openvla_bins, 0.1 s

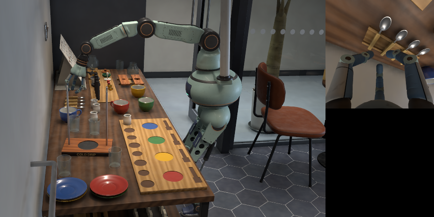R -513 -109 2244, -36 91 21, 22 30 -93, 34, tips 0 -25 146, 22 13 147, -22 12 146. Base. Camera 834, 5 -93 -37

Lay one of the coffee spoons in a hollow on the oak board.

123 133 135 127 131 129 63 128 128 128 128 128 128 128 128 128 128 128 128
